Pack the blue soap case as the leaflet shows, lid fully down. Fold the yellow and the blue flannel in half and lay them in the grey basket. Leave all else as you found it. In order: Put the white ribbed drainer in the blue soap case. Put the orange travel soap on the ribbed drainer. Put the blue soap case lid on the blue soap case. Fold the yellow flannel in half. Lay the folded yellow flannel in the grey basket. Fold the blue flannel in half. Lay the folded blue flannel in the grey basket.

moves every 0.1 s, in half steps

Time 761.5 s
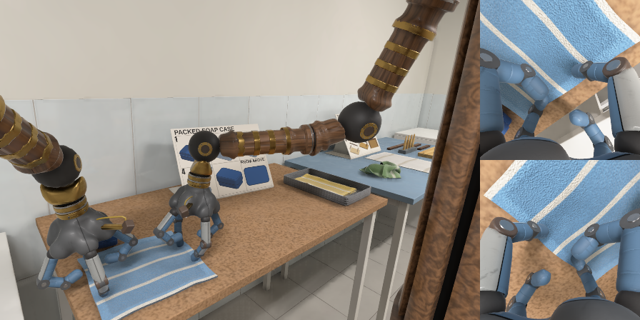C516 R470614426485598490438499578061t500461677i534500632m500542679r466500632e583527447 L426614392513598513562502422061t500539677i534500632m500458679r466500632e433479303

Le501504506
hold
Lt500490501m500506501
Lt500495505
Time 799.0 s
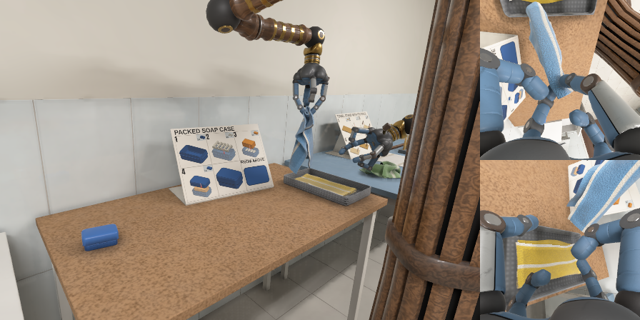C516 R616574546412547489487499599099t500441678i534500632m500559679r466500632e706531453 L568530541496597475600502492004t500512680i534500632m503488679r466500632e487454496

Rt500510503m500494502
hold
Rt500512502m500494502
Rt500516499m500492501
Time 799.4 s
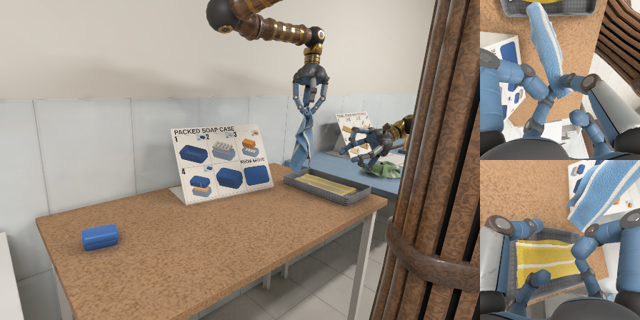C516 R616574546412547489487499599084t500451681i534500632m500554681r466500632e706531453 L568530541496597475600502492004t500512680i534500632m503488679r466500632e487454496

Rt500517498m500491500
Rt500513498m500490500
Rm500490499
Rm500490499
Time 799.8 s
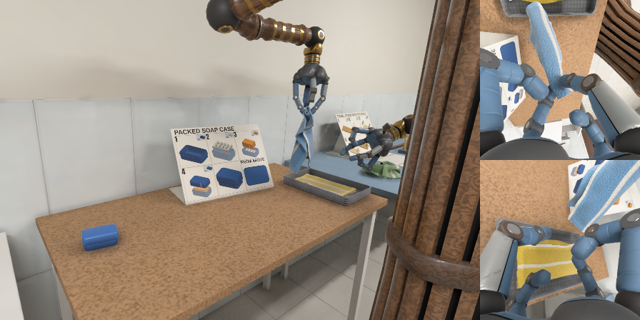C516 R616574546412547489487499599057t500467679i534500632m500544681r466500632e706531453 L568530541496597475600502492004t500512680i534500632m503488679r466500632e487454496

Rm500489498
Rm500491498
Rt500502499
Rt500503498
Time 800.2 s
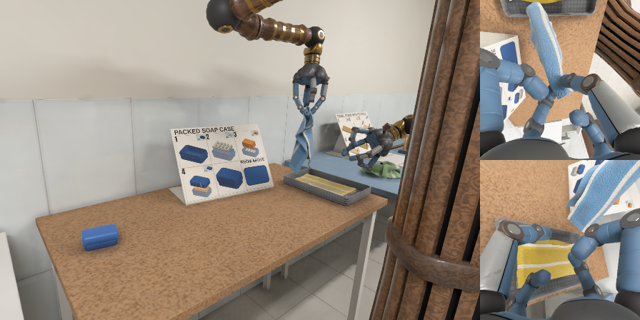C516 R616574546412547489487499599046t500468679i534500632m500533679r466500632e706531453 L568530541496597475600502492004t500512680i534500632m503488679r466500632e487454496

R497498497m500499500 L502496500500498500500
R476504495501510504500 L498496509502488500500
R452512494501520506500 L494498518502478500500
R434516490500526508500 L492498522500472500500
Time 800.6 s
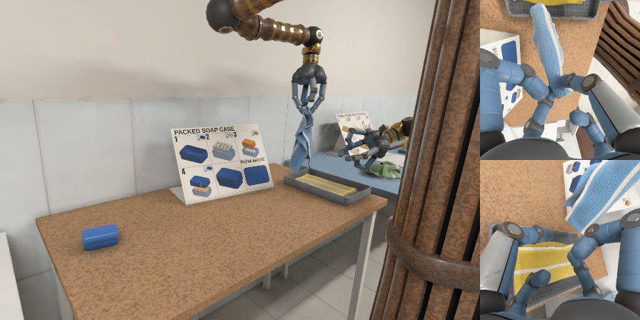C516 R611576545411545495494499600042t500471677i534500632m500532679r466500632e703532449 L567530544499597476600502501004t500512679i534500632m503488679r466500632e486455495

R430516490500528508500 L493498524500470500500e502504502
R430518490502528508500 L491498526502472500500
R431516492502530510500 L493498526502472500500
R431516492502530510500 L493498524500472500500
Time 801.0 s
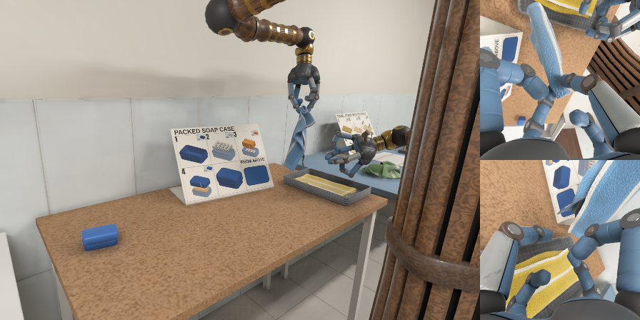C516 R597579545409540511511499599042t500471677i534500632m500532679r466500632e694534438 L565530549504597476598501520004t500512679i534500632m503488679r466500632e486456495

R433518492502528508500 L492496522500472500500
R441516492501526506500 L494496522502474500500
R453512492501520506500 L496498517502480502500
R476504493501512504500 L498500509502488502500
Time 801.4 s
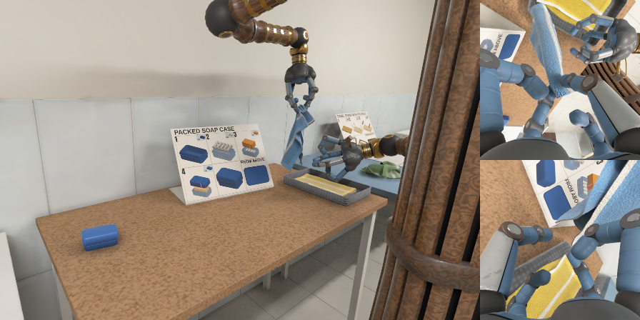C516 R582583544411535529531500595042t500471677i534500632m500532679r466500632e689534432 L563530555509597478591501541004t500512679i534500632m503488679r466500632e487458494

R493500495 L502498502
L503496497500500500500
hold
hold
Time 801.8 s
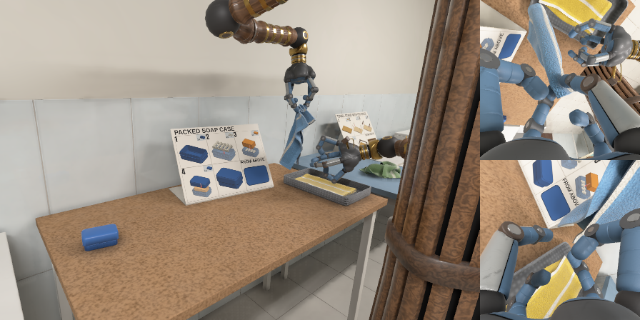C516 R581583544411534531533500594042t500471677i534500632m500532679r466500632e689534431 L563529555509597478591501542004t500512679i534500632m503488679r466500632e487458494

hold
hold
hold
hold
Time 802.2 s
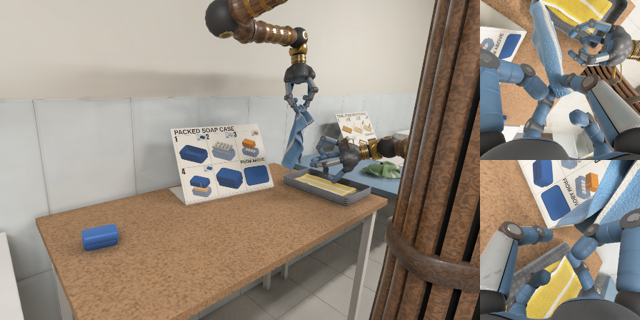C516 R581583544411534531533500594042t500471677i534500632m500532679r466500632e689534431 L563529555509597478591501542004t500512679i534500632m503488679r466500632e487458494

hold
hold
hold
hold
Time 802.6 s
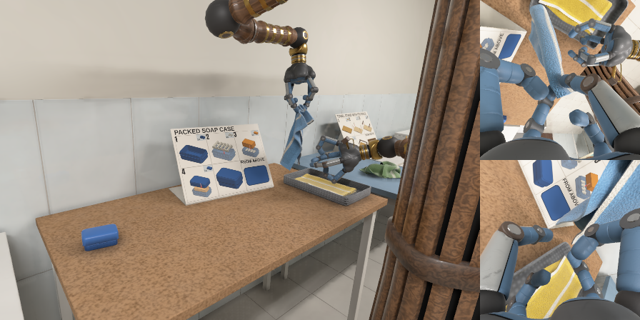C516 R581583544411534531533500594042t500471677i534500632m500532679r466500632e689534431 L563529555509597478591501542004t500512679i534500632m503488679r466500632e487458494

hold
hold
hold
hold
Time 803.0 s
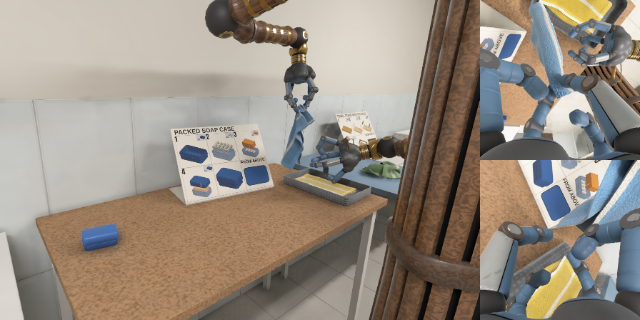C516 R581583544411534531533500594042t500471677i534500632m500532679r466500632e689534431 L563529555509597478591501542004t500512679i534500632m503488679r466500632e487458494

hold
hold
hold
hold
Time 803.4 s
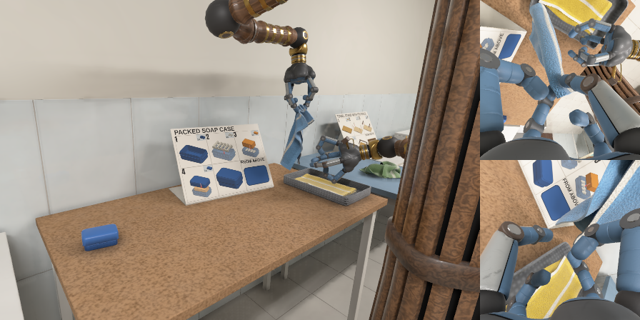C516 R581583544411534531533500594042t500471677i534500632m500532679r466500632e689534431 L563529555509597478591501542004t500512679i534500632m503488679r466500632e487458494

hold
hold
hold
hold
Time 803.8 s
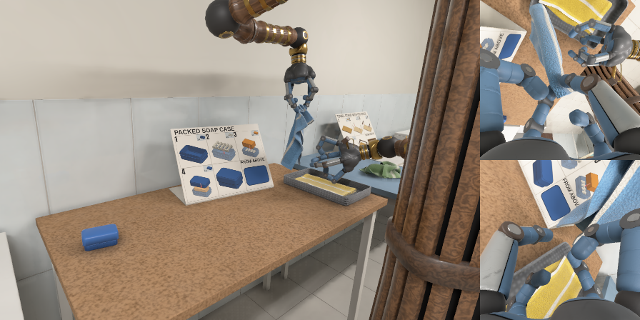C516 R581583544411534531533500594042t500471677i534500632m500532679r466500632e689534431 L563529555509597478591501542004t500512679i534500632m503488679r466500632e487458494

hold
hold
hold
hold
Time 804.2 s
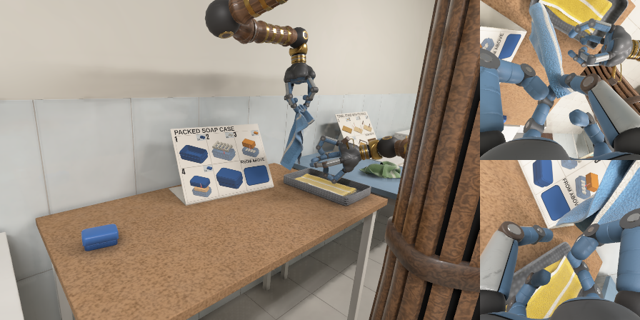C516 R581583544411534531533500594042t500471677i534500632m500532679r466500632e689534431 L563529555509597478591501542004t500512679i534500632m503488679r466500632e487458494

hold
hold
hold
R492486500501500516500 L503482497
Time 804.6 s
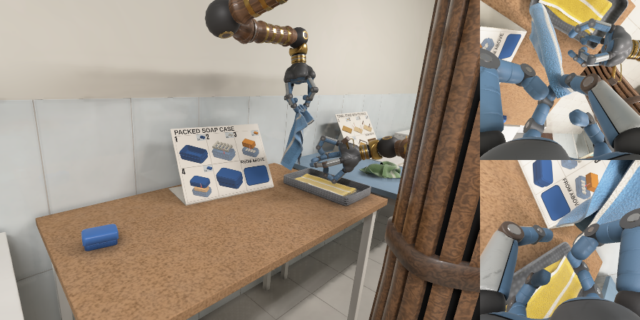C516 R581583544411534531533500594042t500471677i534500632m500532679r466500632e689534431 L563529555509597478591501542004t500512679i534500632m503488679r466500632e487458494

R482476504500500531500 L503464497e498478509
R481474506501500533500 L502458498
R485476505502500530500 L502462498
R484478503502502530500 L502464498498500500500
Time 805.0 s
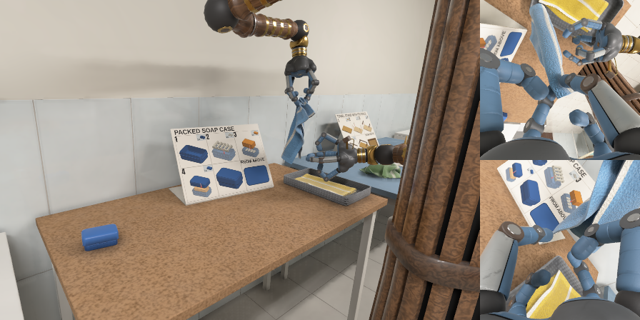C516 R576578546406514531532507594042t500471677i534500632m500532679r466500632e693534438 L563522555509597478591501542004t500512679i534500632m503488679r466500632e486454494

R482480504500500531500 L502462498
R482480504500500531500 L503464497
R477478509502500526500 L502466498
R469480509500502520500 L502468498
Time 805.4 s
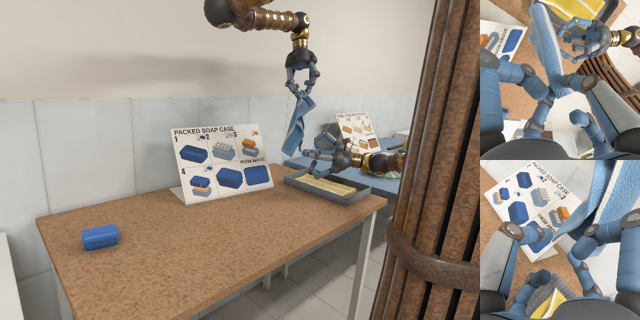C516 R571573547405494531530513594042t500471677i534500632m500532679r466500632e696532451 L563514555509597478591502542004t500512679i534500632m503488679r466500632e485451496

R466484511499502515500 L502480498
R467492507e476490542 L503492497
R469494509499500504500e472492533
R469494507e469490529 Le501494506
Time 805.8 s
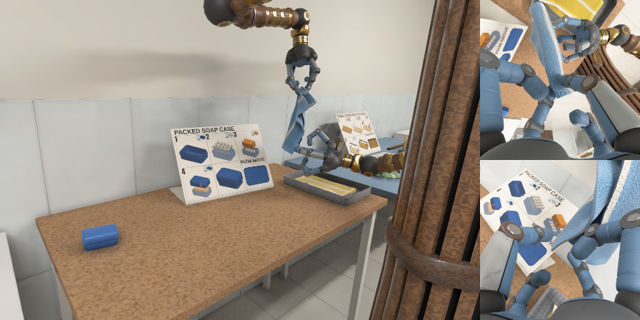C516 R563571550406487532530516594042t500471677i534500632m500532679r466500632e691530460 L563512555509597477591502542004t500512679i534500632m503488679r466500632e485450496

R469494509498500502500e467488528
R473494508498500502500e467488526
R482496502498500502500e477494517
R496498499
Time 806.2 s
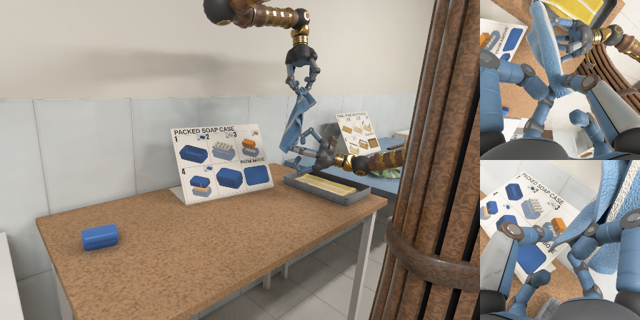C516 R557570552406486532529517594042t500471677i534500632m500532679r466500632e685528464 L563512555509597477591502542004t500512679i534500632m503488679r466500632e485449496

hold
hold
hold
hold
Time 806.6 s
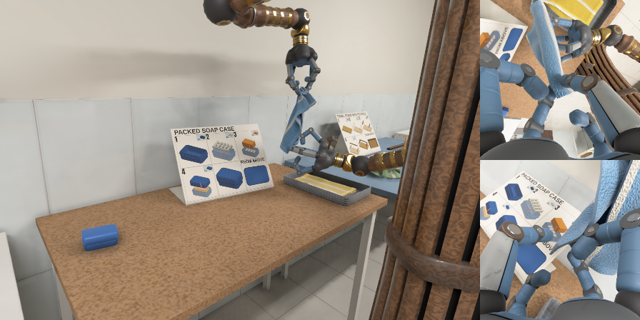C516 R557570552406486532529517594042t500471677i534500632m500532679r466500632e685528464 L563512555509597477591502542004t500512679i534500632m503488679r466500632e485449496

hold
hold
hold
hold
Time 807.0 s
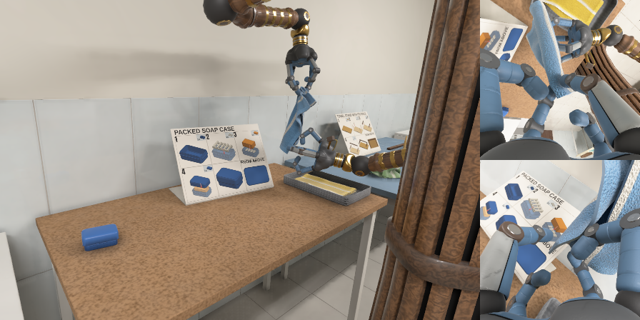C516 R557571552406486532529517594042t500471677i534500632m500532679r466500632e685528464 L563512555509597477591502542004t500512679i534500632m503488679r466500632e485449496

hold
hold
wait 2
R502498498489498504500
R500498498478496511500e485496507
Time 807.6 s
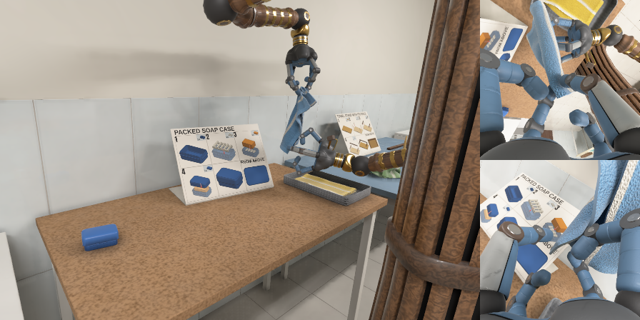C516 R557571552406485532528524593042t500471677i534500632m500532679r466500632e685528464 L563512555509597477591502542004t500512679i534500632m503488679r466500632e485449496

R498498498474496514500
R497496497474496514500e478494505
R498496498474496512500
R497498495474496512500e480496504
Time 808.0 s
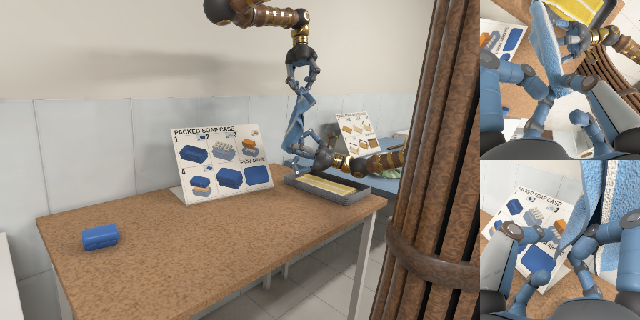C516 R556570552407483532522544587042t500471677i534500632m500532679r466500632e682527464 L563512555509597477591502542004t500512680i534500632m503488679r466500632e485449496

R500496498476496513500
R499498496478496511500e480496504
R500496498487498507500
hold
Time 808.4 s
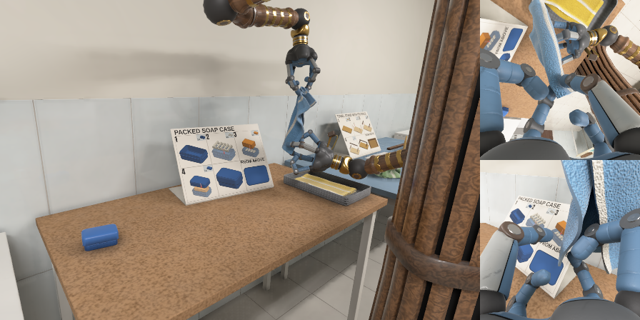C516 R555570552407481532516557581042t500471677i534500632m500532679r466500632e679527464 L563512555509597477591502542004t500512680i534500632m503488679r466500632e485449496

hold
hold
hold
hold
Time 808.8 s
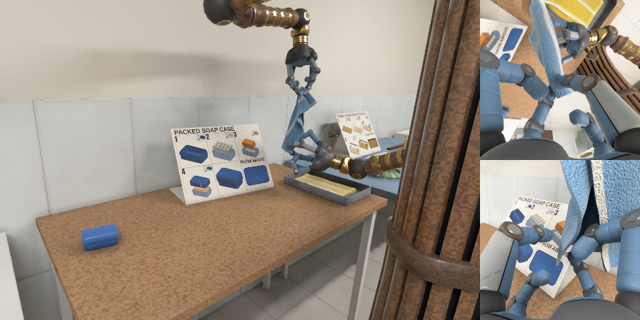C516 R555570552407481532517556581042t500471677i534500632m500532679r466500632e679527464 L563512555509597477591502542004t500512680i534500632m503488679r466500632e485449496

hold
hold
hold
hold
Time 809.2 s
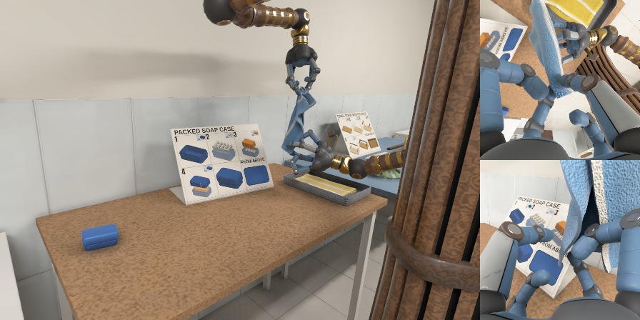C516 R555570552407481532517556581042t500471677i534500632m500532679r466500632e679527464 L563512555509597477591502542004t500512680i534500632m503488679r466500632e485449496

hold
hold
R507494505
R510490508
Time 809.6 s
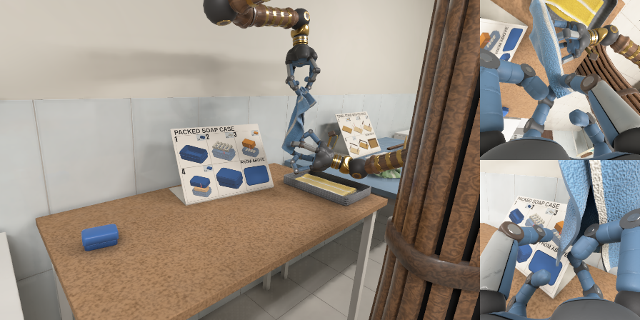C516 R556570553407481533517556581042t500471677i534500632m500532679r466500632e679527464 L563512555509597477591502542004t500512680i534500632m503488679r466500632e485449496

R508492507
hold
R503496497
hold
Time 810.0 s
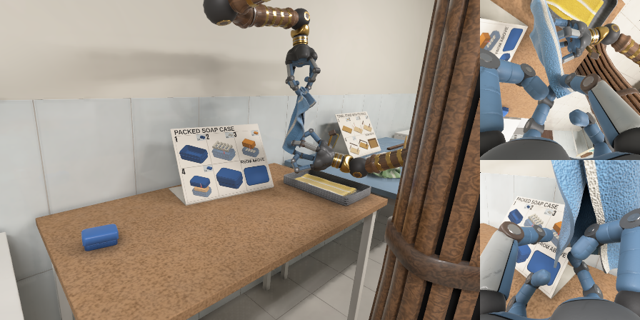C516 R556569554407481532517556581042t500471677i534500632m500532679r466500632e680527464 L563512555509597477591502542004t500512680i534500632m503488679r466500632e485449496

hold
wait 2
R502496498
hold
hold
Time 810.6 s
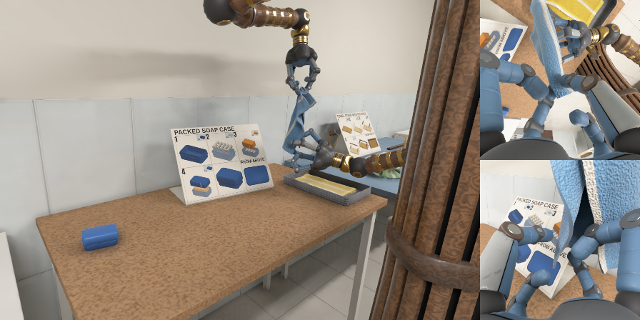C516 R556569554407481532517556581042t500471677i534500632m500532679r466500632e680527464 L563512555509597477591502542004t500512680i534500632m503488679r466500632e485449496

hold
hold
Rt500506504m500493500
hold
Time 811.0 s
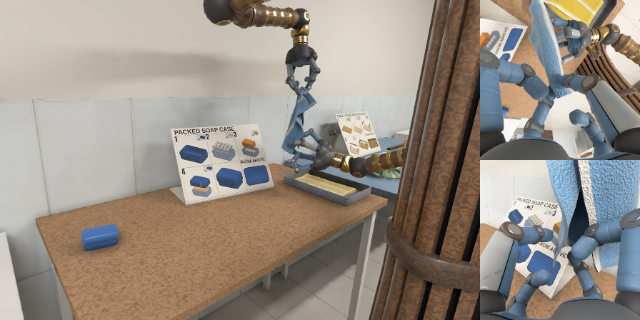C516 R556569553407481532517556581041t500472678i534500632m500532679r466500632e680527464 L563512555509597477591502542004t500512680i534500632m503488679r466500632e485449496

Rt500506504
Rt500508501m500493500
Rt500512498m500493500
Rt500514496m500493500
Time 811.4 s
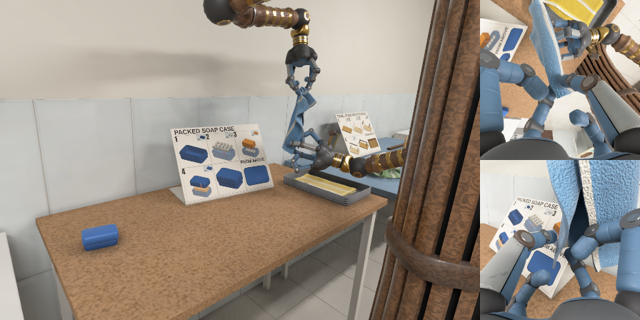C516 R556569554407481532517556581025t500480682i534500632m500524679r466500632e680527464 L563512555509597477591502542004t500512680i534500632m503488679r466500632e485449496

Rm500493500
Rt500506497m500493500
Rm500493499
Rm500492498
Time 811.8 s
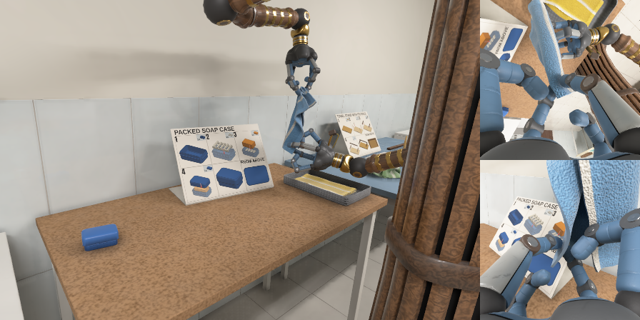C516 R556569554407481532517556581004t500492677i534500632m500515680r466500632e680527464 L563512555509597477591502542004t500512680i534500632m503488679r466500632e485449496

Rm500490496
hold
hold
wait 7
R504492491499498494500 L487494499502508500500
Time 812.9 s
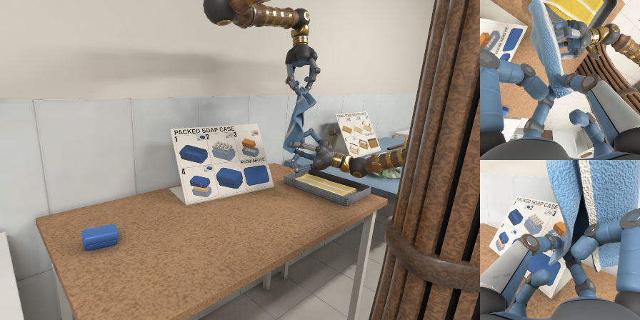C516 R556569553407481532517556581002t500491678i534500632m500512679r466500632e680527464 L563512555509597477591501541004t500512680i534500632m503488679r466500632e485449496

R507484484499498488500 L474490502503516497500
R511476477502498481500 L462488502507524496500
R512472471501496477500 L453488502509528496500
R513470473501496475500 L451490500509528496500
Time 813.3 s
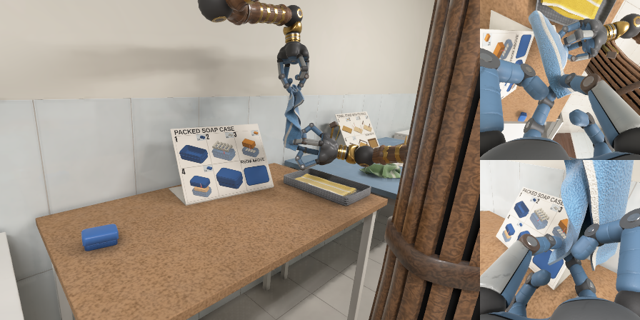C516 R558565549405495530523553581002t500491678i534500632m500512679r466500632e688531454 L553510557508598481597497524004t500512680i534500632m502488679r466500632e482447491

R511472475501498477500 L453494502509528496500
R509472476501496477500e520508469 L458498503510528498500e484490473
R509474474501496477500e514506472 L460498503508526498500e484488473
R511470473501496475500e508506470 L459500501507528496500e485494470
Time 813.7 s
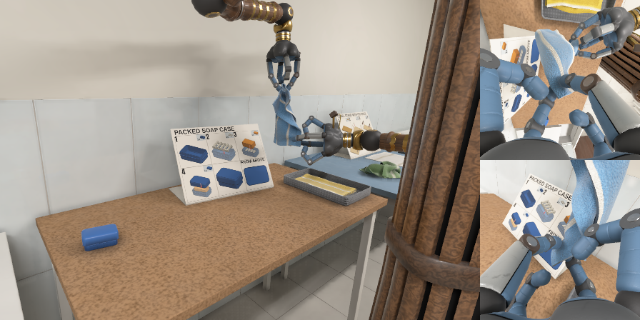C516 R560560543405512528531548582002t500491678i534500632m500512679r466500632e692533444 L543510558507599486600493503004t500512680i534500632m501488679r466500632e478446484

R510470469501496475500e502504471 L456502497509530496500
R510472469500496473500 L454506496511530496500
R510470471500496473500 L456512493511530496500
R510470471500496473500 L459518492510530498500
